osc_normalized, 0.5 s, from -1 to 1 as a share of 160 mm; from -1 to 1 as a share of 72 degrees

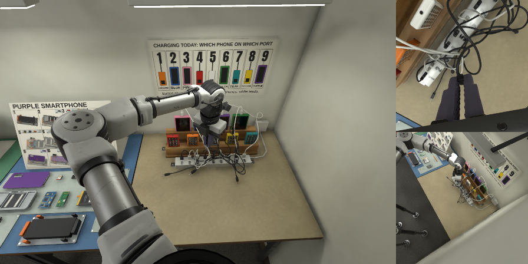R 751 -67 185, 0 1 -100, -62 -79 -1, 8. Base. Head -3 44. Camera 252 -4 725, 72 -3 -69, -5 -100 0

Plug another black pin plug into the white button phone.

[0.308, -0.125, 0.106, -0.191, -0.416, 0.333, 1.00, 0.000, 0.000, 0.000, 0.000, 0.000]
